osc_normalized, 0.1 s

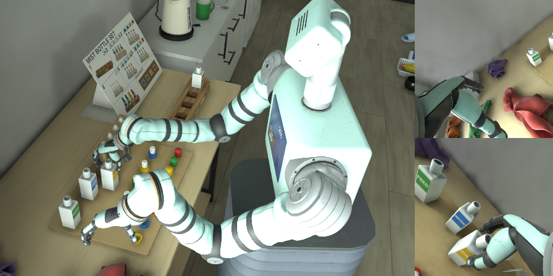R 535 -210 900, 0 0 -100, 96 -29 0, 52, tips 13 7 105, 20 71 106, 6 71 105. L 455 215 1103, 0 0 -100, -100 0 0, 81, tips 13 10 103, 18 -89 104, 3 -89 105. Base. Camera 318 801 1926, -7 -75 -66, -100 2 7

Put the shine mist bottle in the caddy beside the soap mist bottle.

[0.001, -0.003, -0.008, 0.000, 0.000, 0.000, -0.30, 0.000, 0.000, 0.000, 0.000, 0.000, 0.000, 0.000, 0.000, 0.000, 0.000, 0.000, 0.000, 0.000, 0.000, 0.000, -1.00, 0.000, 0.000, 0.000, 0.000, 0.000, 0.000, 0.000, 0.000, 0.000, 0.000, 0.000, 0.000]
